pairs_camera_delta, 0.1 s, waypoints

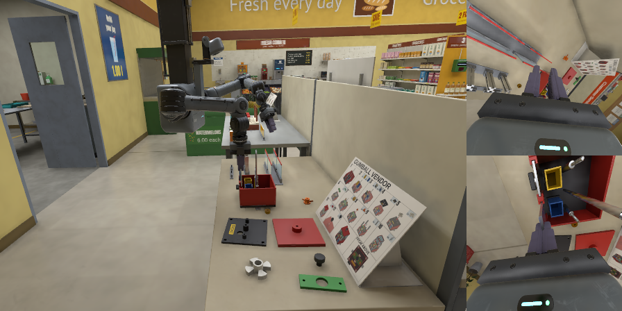R 35 57 1221, 4 95 32, 100 -4 0, 4. L 235 -156 1564, 30 93 -21, 39 -32 -86, 20. Base. Camera 631, -3 -95 -32

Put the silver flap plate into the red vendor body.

R: position x=-1 y=+3 z=+2 rotation rx=-0.3 ry=-0.1 rz=+0.4 grip=-4 | L: position x=-1 y=+0 z=+1 | base forward=+1 left=+0 turn_left=+0.0
